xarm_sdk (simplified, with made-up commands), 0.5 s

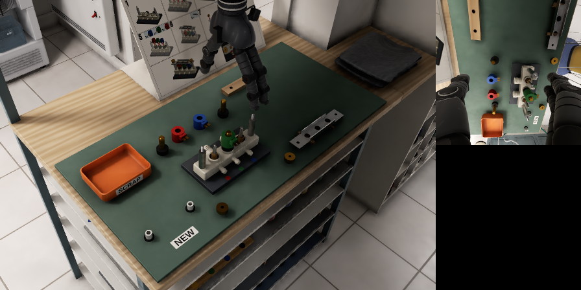R 795 -105 156, -7 1 -100, -99 10 7, 152, tips 0 -91 177, 15 89 178, -15 89 178. Base. Camera 297 534 785, 44 -54 -72, -75 -66 4
arm.set_servo_cartesian([795.3, -105.1, 156.3, 176.0, 0.4, -95.5])
arm.set_gripper_position(850)
arm.move_thumb(0.0, -91.4, 177.0)
arm.move_index(15.2, 89.4, 178.5)
arm.move_middle(-15.2, 88.9, 178.5)
base.move(0.0, 0.0, 0.0)

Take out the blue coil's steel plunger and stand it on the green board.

arm.set_servo_cartesian([779.0, -94.3, 165.9, 176.5, -0.4, -89.6])
arm.set_gripper_position(721)
arm.move_thumb(0.0, -75.7, 176.5)
arm.move_index(15.2, 73.3, 178.0)
arm.move_middle(-15.2, 73.5, 178.0)
